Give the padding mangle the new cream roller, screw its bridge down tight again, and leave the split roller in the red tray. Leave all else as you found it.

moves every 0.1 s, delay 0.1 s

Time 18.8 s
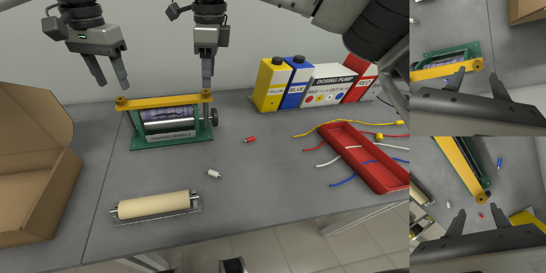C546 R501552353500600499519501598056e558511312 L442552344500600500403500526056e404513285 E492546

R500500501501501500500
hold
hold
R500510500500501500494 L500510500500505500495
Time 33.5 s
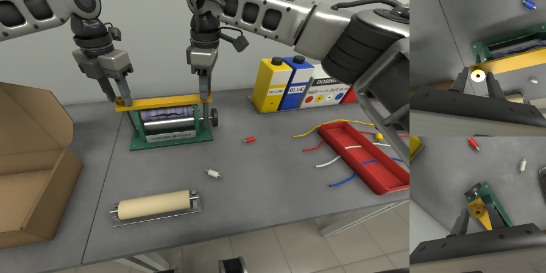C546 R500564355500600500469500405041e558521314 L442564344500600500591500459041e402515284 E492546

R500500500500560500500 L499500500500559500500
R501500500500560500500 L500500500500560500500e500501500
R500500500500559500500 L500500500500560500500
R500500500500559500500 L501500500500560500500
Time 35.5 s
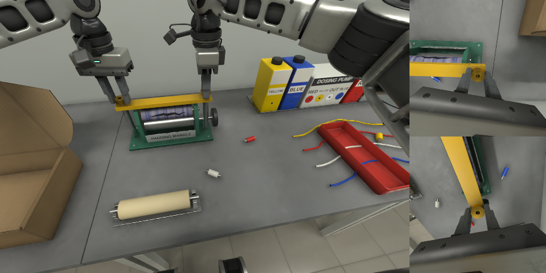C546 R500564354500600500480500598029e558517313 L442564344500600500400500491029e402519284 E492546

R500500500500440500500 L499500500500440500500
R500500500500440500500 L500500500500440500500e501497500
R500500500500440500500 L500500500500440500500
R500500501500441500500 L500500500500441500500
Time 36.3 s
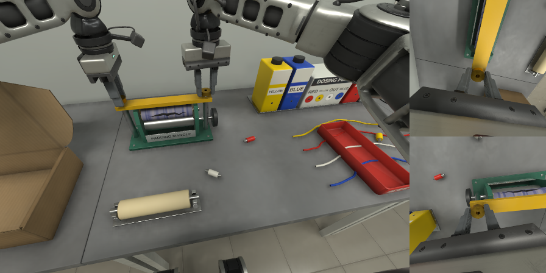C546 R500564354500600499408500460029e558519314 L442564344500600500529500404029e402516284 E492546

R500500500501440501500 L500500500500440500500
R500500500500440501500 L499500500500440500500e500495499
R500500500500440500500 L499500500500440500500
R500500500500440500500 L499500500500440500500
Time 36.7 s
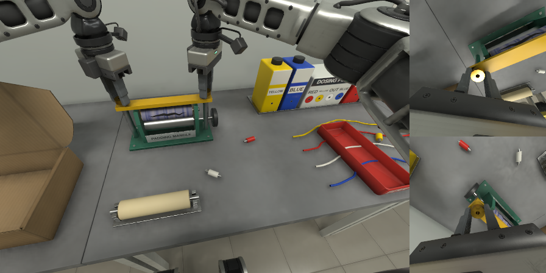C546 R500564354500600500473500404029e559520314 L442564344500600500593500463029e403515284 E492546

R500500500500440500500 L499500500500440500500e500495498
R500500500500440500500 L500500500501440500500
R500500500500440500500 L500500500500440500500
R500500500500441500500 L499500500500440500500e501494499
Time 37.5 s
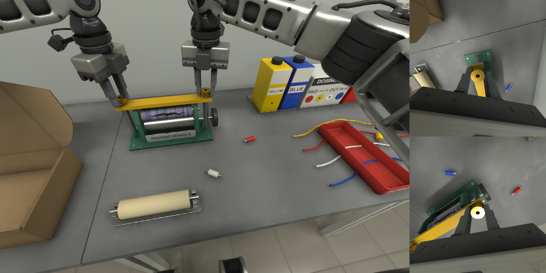C546 R500563355500600500600500494029e558521314 L442564344500600500517500599029e403511283 E492546

R500500500500440500500 L499500500500440500500
R500500500500453500500 L499500500500454500500
R500500500500477500500 L500500500500477500500
hold
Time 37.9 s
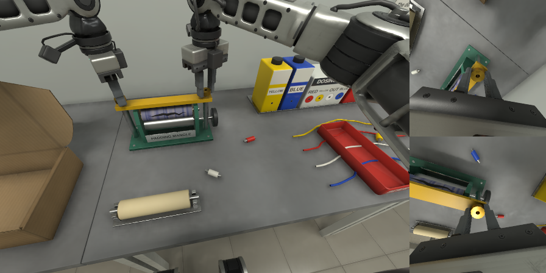C546 R500564355500600500572500569029e558521314 L442564344500600500440500580029e403509283 E492546

hold
R500500500500500500512 L499500500500501500512
hold
L500500500
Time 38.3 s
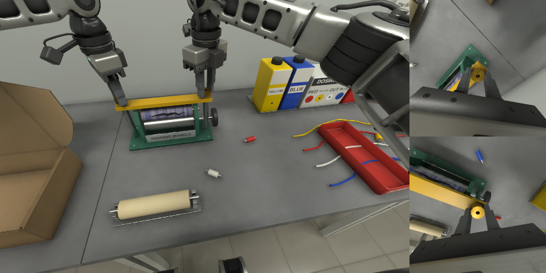C546 R500564355500600500569500573033e558521314 L442564344500600500435500576037e403509283 E492546

hold
R500500500500504500500 L501500500500504500500
R500500500500525500500 L500500500500525500500e501499501
R500500500500547500500 L500500500500547500500
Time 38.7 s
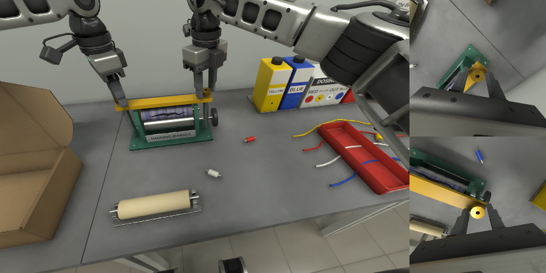C546 R500564355500600500570500571041e558521314 L442564344500600500437500578041e403510283 E492546

R500500500500558500500 L500500500500557500500
R500500500500560500500 L500500500500559500500e499505501
R500499500500560500500 L500500500500560500500
R500499500500560500500 L500500500500560500500
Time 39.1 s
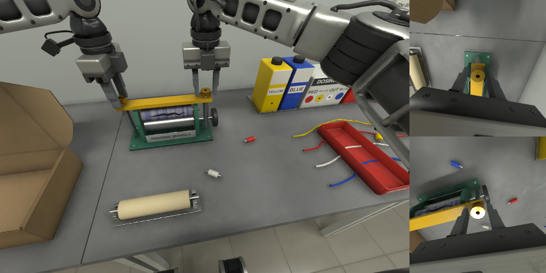C546 R500564355500600500600500501041e558521314 L442564344500600500510500600041e403511283 E492546

R500500500500560500500 L500501500500560500500e499503500
R500500500500560500500 L499500500500560500500
R500500500500559500500 L500499500500560500500
R500500500500555500473 L500500500500556500473
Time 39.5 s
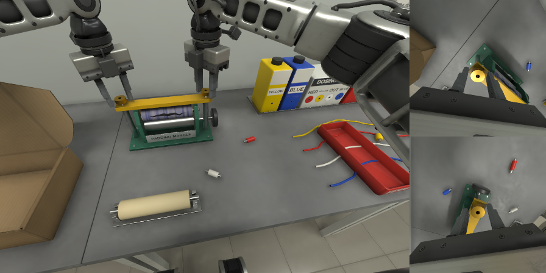C546 R500564355500600500563500422041e558521314 L442564344500600500584500554041e403513283 E492546

R500500500500535500500 L500500500500535500500e500500500
R500500500500513500500
L500500500500502500500
R500500500500496500500 L500500500500496500500
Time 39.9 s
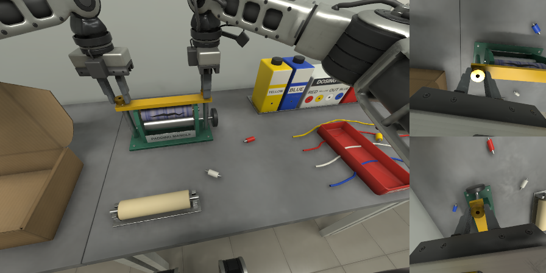C546 R500564354500600500515500401029e558521314 L442564344500600500600500504029e403514284 E492546

R500500500500475500500 L500500500500475500500
R500500500500453500500 L499500500500453500500
R500500500500442500500 L499499500500442500500e501494499
R500499500500440500500 L499499500500440500500
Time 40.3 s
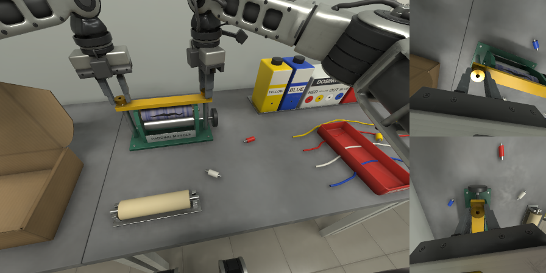C546 R500564355500600500549500413029e558521314 L442564344500600500592500538029e403514284 E492546

R500499500500440500500 L500499500500440500500
R500499500500440500500 L500499500500440500500e501494499
R500499500500440500500 L500498500500440500500
R500498500500440501500 L500498500500440500500
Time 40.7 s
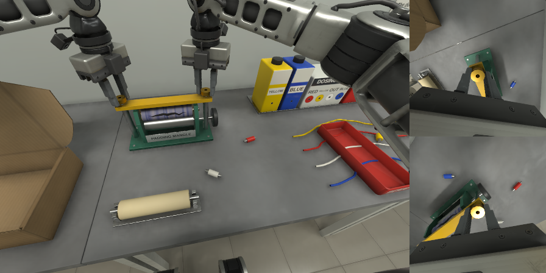C546 R500563355500600500599500483029e558521314 L442564344500600500528500596029e403511283 E492546

R500497500500440501500 L500496500500440500500e502493499
R500495500500444500500 L500495500500444500500e503491499
R500497500500465500500 L500497500500465500500
L500500500500487500500
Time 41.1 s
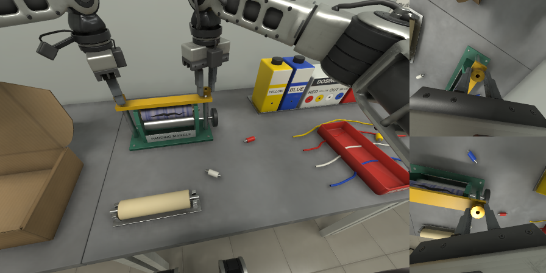C546 R500562355500600500576500565029e558521314 L442562344500600500444500583029e404509283 E492546

R500500500500498500500 L500500500
hold
hold
R503489497500504500500 L502489497500502500500
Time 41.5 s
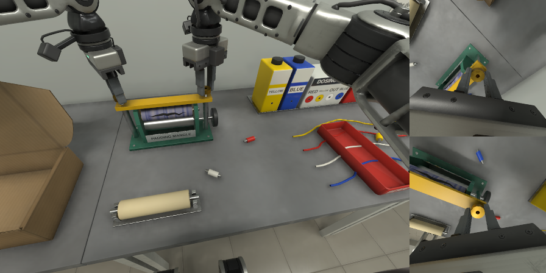C546 R500562355500600500568500573029e558521314 L442562344500600500435500576029e404508283 E492546

R508480493500510500500 L506481493500506500500
R523484481500526500500 L516485479500515500500
R537497469500541500500e550499492 L526496466500524500500
R544508463500545500500e558504487 L532506459500528500500
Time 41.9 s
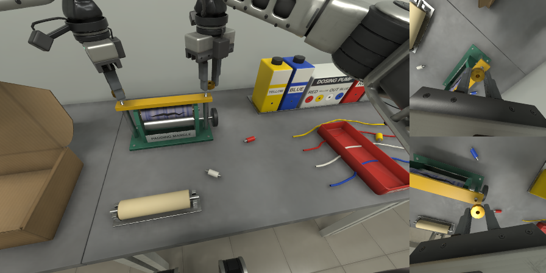C546 R505557351500600500581500558029e564519313 L445557340500600500444500583029e403506281 E492546

R545516461499541500500e557507482 L533515458499527500500
R542528464498528500500e552516480 L529529463499520500500
R538538468499515500500e544519479 L523541470499511500500
R532547472499506500500 L517551478500505500500e501517507
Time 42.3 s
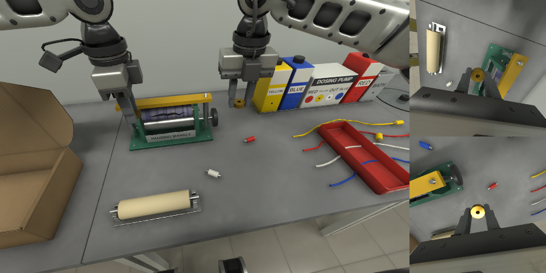C546 R523563335500600501600500506029e588522306 L458564323500600500478499598029e401507280 E492546

R526551477 L512554485e502519508
R517553485 L506553492500500499500e502522508
R508553493 L502550496e502523507
R502543497 L501539499
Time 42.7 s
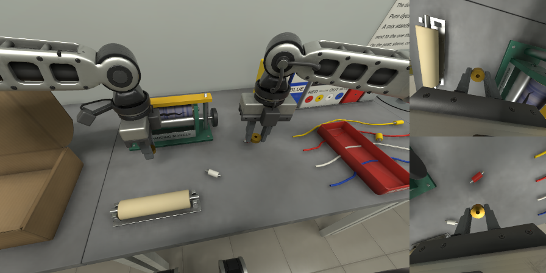C546 R534585326499600500600501500029e601531298 L464586316500600500483500598029e401515283 E492546

R501530499 L500527500
R500517500 L500515500
R500508501500500500519 L500507500500500500519
L500502501
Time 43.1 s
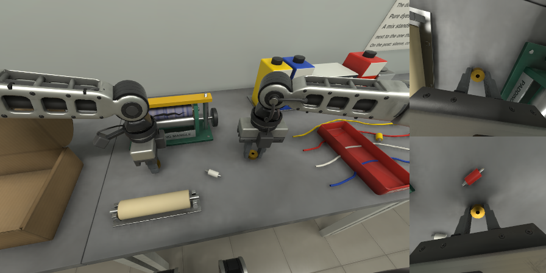C546 R535599325500600500600500501029e601537297 L464599315500600500483500598029e402522285 E492546

R500502500
hold
hold
hold
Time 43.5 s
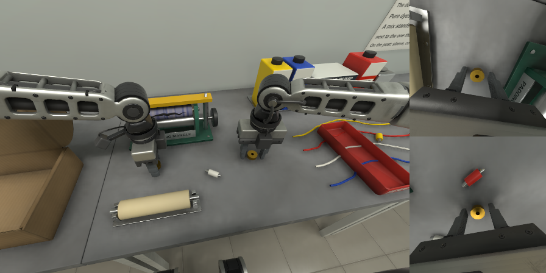C546 R535600325500600500600500501048e601538297 L464600316500600500483500598048e403522285 E492546

R500490500 L500485500
R500479500 L500468500
R500468500500503500500 L500453500
R500463500499507500503 L500445500e498472492
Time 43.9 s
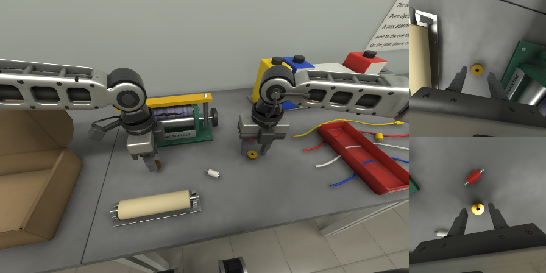C546 R535594325500600500600500500048e602536297 L464591316500600500482500598048e402519284 E492546

R500461499496515500500 L500441503e501470492
R501464498493524501504 L501442508500500500504e506474495
R500470499492529502500 L505450523e515481503
R499475499492530503503 L508461538500500500507e525488512
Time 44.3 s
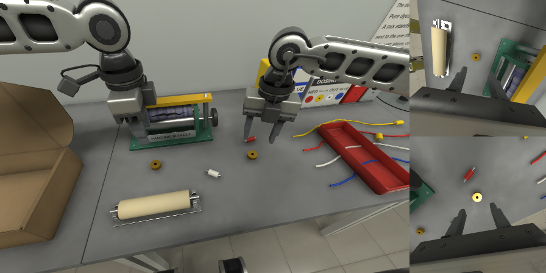C546 R535578324497600493596501473055e602530298 L464566319500600500483500598052e402508281 E492546

R499479499492530504500 L511478550e534496519
R499480499493531504500 L512493556500500500503e540503522
R499481500493531505500 L510509553
R498480500494530506506 L508521544
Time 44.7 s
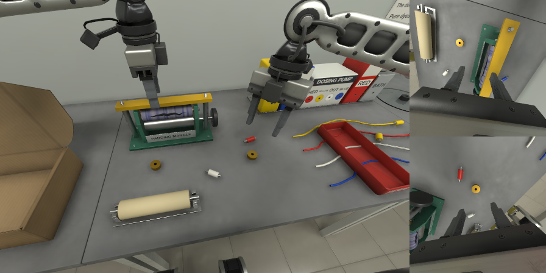C546 R535569324487598485574500433058e603527296 L469558340501600500482500598058e415505288 E492546

R497480500495530507500 L505529526
R498480501496530507500 L501529510
R498481501497530508500 L499521502
R498482501497527507500 L499512500500500500460
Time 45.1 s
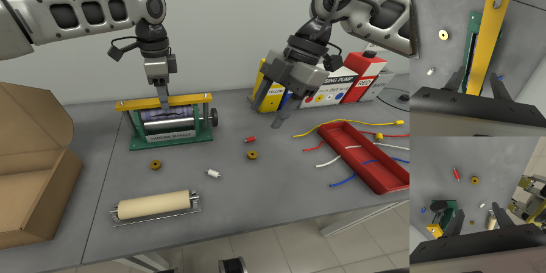C546 R534560324470595488537500407064e607526292 L471568349500600500483500598058e425512294 E492546

R499489501498516505500 L500505500500500500460
R499497501499505502503 L500502500500500500466
R500500500500501500500
R500500500
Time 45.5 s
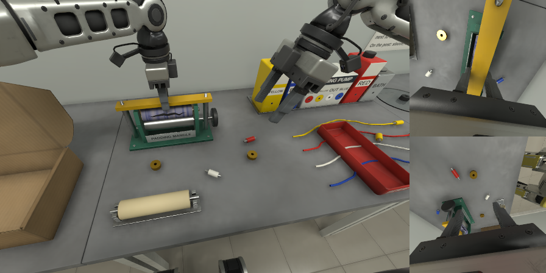C546 R533556324463593493518500402067e611525289 L471570349500600500483500598031e424514294 E492546

hold
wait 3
L500490500
L500479500
R500500500 L501467500501500500500e504482496
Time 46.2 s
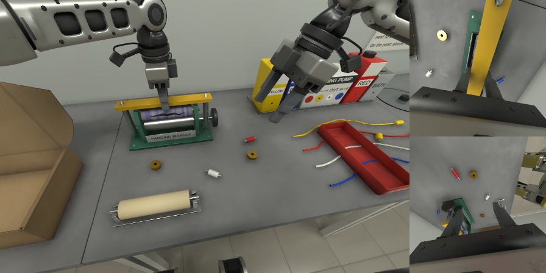C546 R533556324463593493517500402067e611525288 L471569349500600499483501598031e424513294 E492546

L500462495
L499467478
L498477459
L498489447
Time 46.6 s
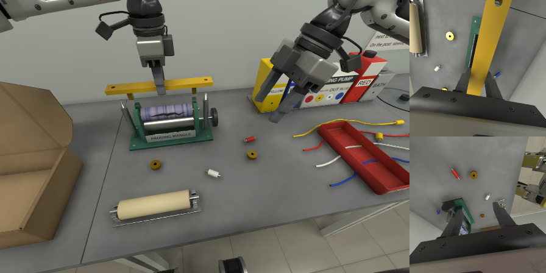C546 R533556324463593493517500402067e610525288 L471555345500600500483500598031e423506291 E492546

R498500500 L497497442e466489480
R486500505 L492502442e466491478
R471499511 L484504444e465496476
R458498517e468492529 L473507449e462502472
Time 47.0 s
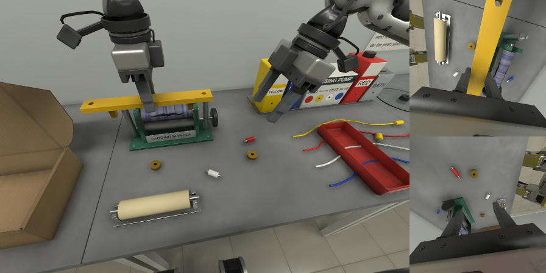C546 R531556325463593493517500402067e609525290 L469553322500600501483499598031e408501283 E492546

R450498520e460491532 L465509455e459507468
R446498521e454492531 L457511464e458513464
R445498521 L450513472e459517459
R445498521 L447514477
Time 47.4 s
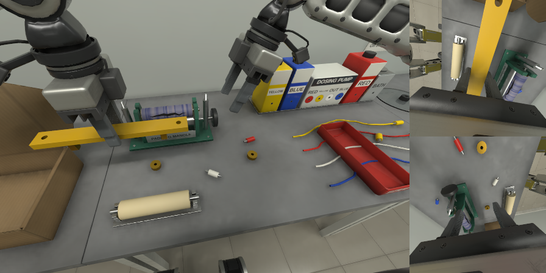C546 R511555333463593493518499402067e592522304 L455557302500600501483499598031e391504269 E492546

R446498521 L447514479
R446498522 L446514479
R447500521 L446513480
R452513519 L447513480
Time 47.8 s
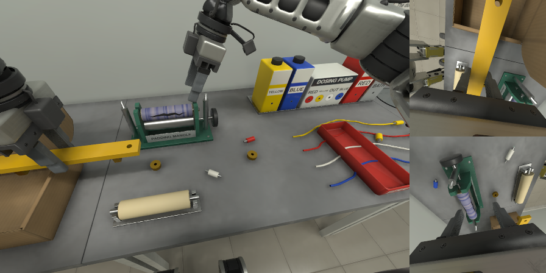C546 R487554342463593493518499402067e569519312 L432563293501600500483500598031e375515248 E492546

R460528516 L449513481
R476541511 L456511483
R491547505 L465508487
R499542502 L481504493
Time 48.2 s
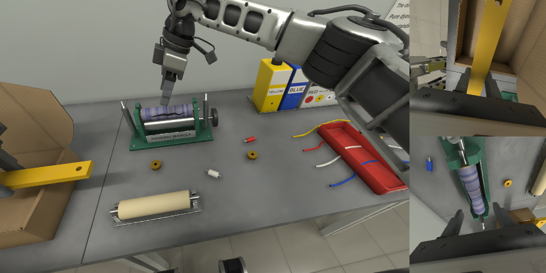C546 R470565349464593493518499402067e550524314 L410569285501600500483500598031e370526225 E492546

R500531500
R500518500 L499499500
R501510500500500500460
R501503500500500500460
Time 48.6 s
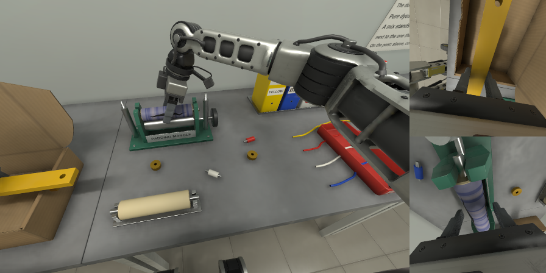C546 R469579349463593493518500402067e551531314 L405571282500600500483500598031e370528221 E492546

R501501500500500500468
hold
hold
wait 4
R500487500
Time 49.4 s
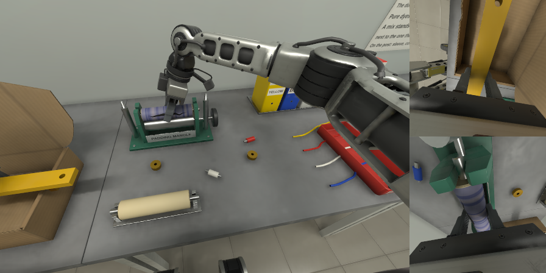C546 R469580349463593493518500402040e551531314 L405571283500600500483500598031e370528221 E492546

R501474500
R499460500
R502453499
R511451498500503500500
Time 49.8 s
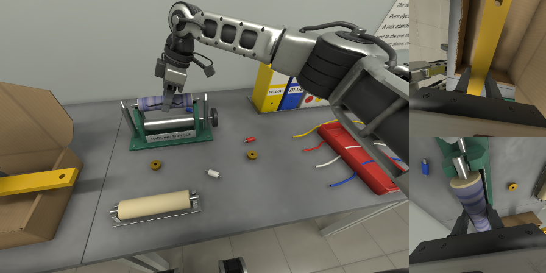C546 R470568349463593493518500402040e550527314 L405570283500600500483500598031e370528221 E492546

R525455497500507500500
R542473495500511501500
R554492493500515501500
R560502492500517500500e563500487
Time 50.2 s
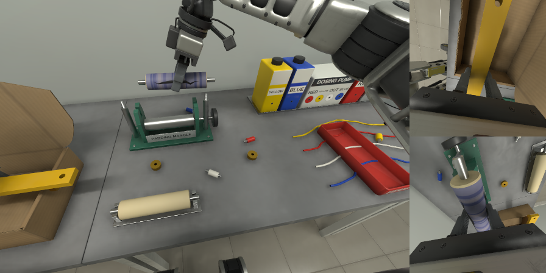C546 R483553347462593498505500400040e561519313 L405571283500600500483500598031e370528221 E492546

R560503491500517500500e561499481
R560503491499516500500
R561504491499517500500
R561504492500517500500
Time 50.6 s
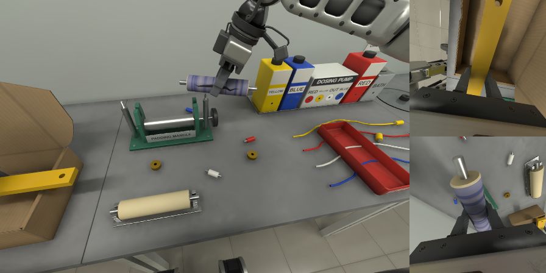C546 R509555344463593508480500402040e587519306 L405570283500600500483500598031e370528221 E492546

R560504492500517500500
R560505492499518499500
R560507491499518499500
R561508491500519500500
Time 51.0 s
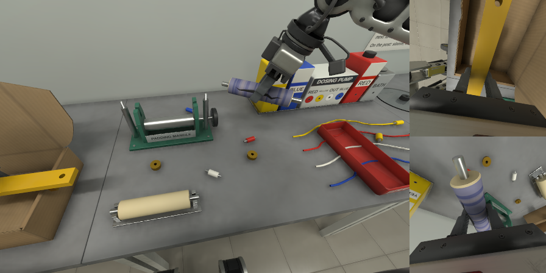C546 R535557341467593517454500411040e608522291 L405570283500600500483500598031e370528221 E492546

R561508492500519500500
R560508492500519500500
R559509491500520500500
R560509491500520500500
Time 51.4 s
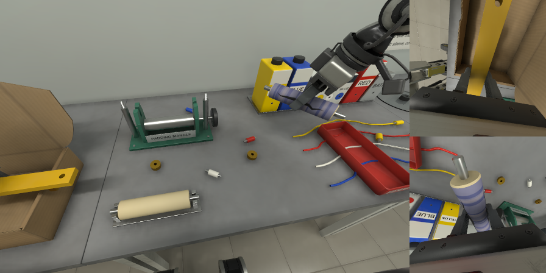C546 R561561337472592526431500428040e621526272 L405570283500600500483500598031e370528221 E492546

R560509491499520500500
R560509492500519499500
R560509491500519499500
R560509491500520500500e505505466
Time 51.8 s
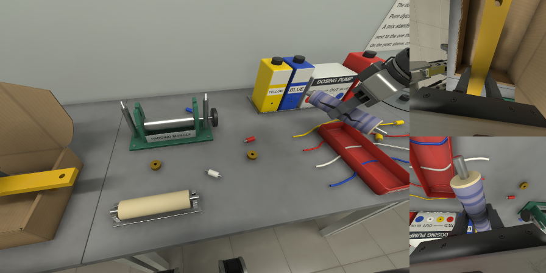C546 R587566333482593533413500451040e628529254 L405570283500600500483500598031e370528221 E492546

R559511491500520500500e502507471 Le500501501
R552521492500517500500e500505476
R541530494500513500500e499504481
R523534496500507499500e500501489
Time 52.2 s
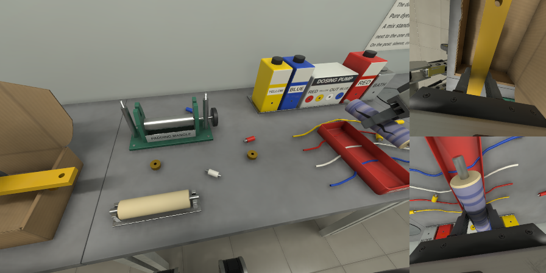C546 R611573330491593536403499477040e629531240 L405570283500600500483500598031e370528221 E492546

R507529498
R500517499500500500500
R499505500 L500499500
hold
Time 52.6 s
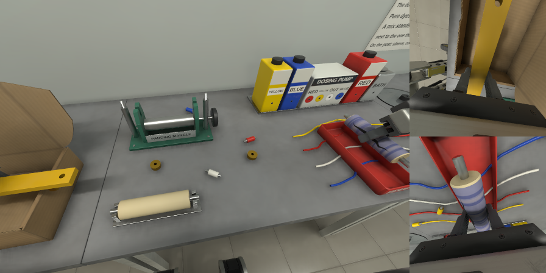C546 R615584329493593537402500481040e629531237 L405570283500600500483500598031e370528221 E492546

hold
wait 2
R500508496500501500500
R499518492
R500524493
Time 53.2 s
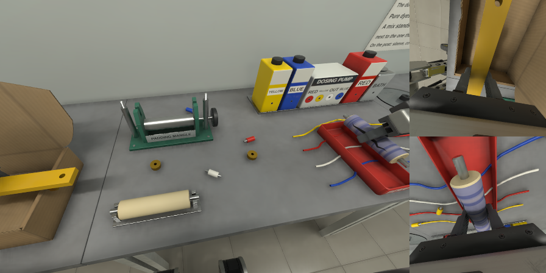C546 R615585329493593537402500481040e629531237 L405570283500600500483500598031e370528221 E492546

R500524498
R500521500
R499516500500500500515
R500508500
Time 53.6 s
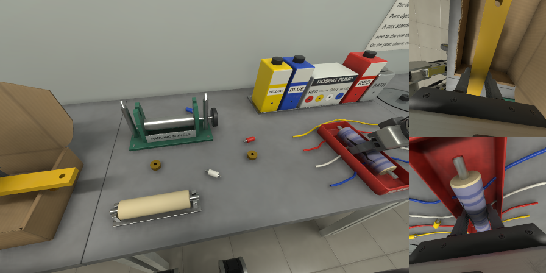C546 R615596327493593537402500481040e629531237 L405570283500600500483500598031e370528221 E492546

hold
hold
hold
hold
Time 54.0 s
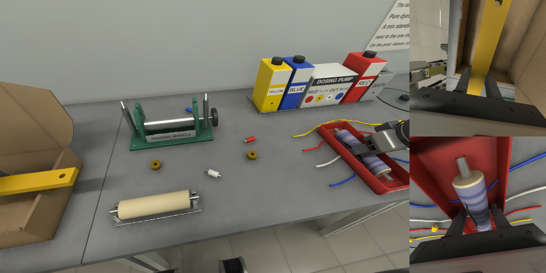C546 R615598328493593537402500481055e629531238 L405570283500600500483500598031e370528221 E492546

hold
R500486499
R499470500
R495455501500499500500e499504496
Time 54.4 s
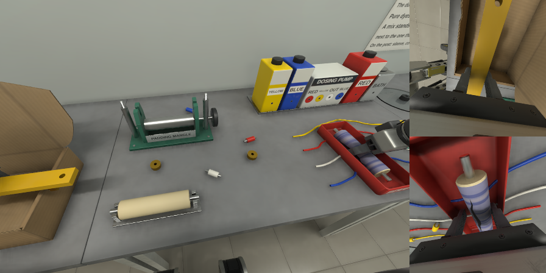C546 R615596327493593537402500481055e629531237 L405570283500600500483500598031e370528221 E492546

R488449501500496500500
R472456502500491500500
R454471504500487500500
R442486505500484500500
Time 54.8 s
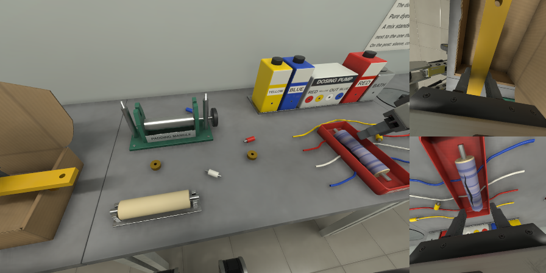C546 R609576328490593537403500475055e629532237 L405570283500600500483500598031e370528221 E492546

R438495505500482500500
R437499505499482500500
R437499505500482500500
R438499503500482501500
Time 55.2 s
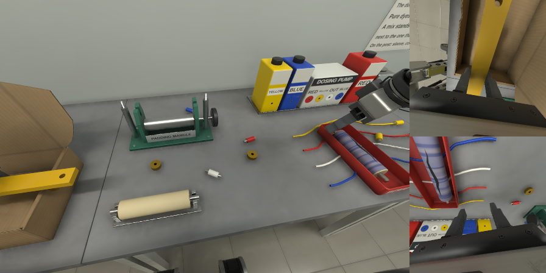C546 R583572330482593533413500451055e628530250 L405570283500600500483500598031e370528221 E492546

R438499502500481501500
R438499500500481501500e485494544 Le500500501
R437499497500482500500e482493544
R438499493500482500500e477493544
